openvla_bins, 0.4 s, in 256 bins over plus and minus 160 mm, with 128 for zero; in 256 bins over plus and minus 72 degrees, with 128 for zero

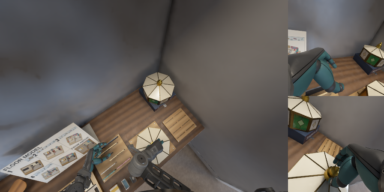R 61 303 723, 3 34 94, 85 -51 15, 43, tips 15 18 124, 23 75 125, 6 76 125, -10 40 65. L -219 312 685, 66 -8 75, 47 82 -32, 32, tips 15 -14 124, 15 -79 126, 6 -44 74, -10 -40 66. Base. Head -7 69. Camera 1739, 0 -36 -93

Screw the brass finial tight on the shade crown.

128 128 129 128 98 49 108 128 129 128 128 127 128 128 127 128 128 128 128 128 128 128 128 128 128 86 128 128 128 128 128 128 128 128 128 128 128 128 128 128 128 128 128
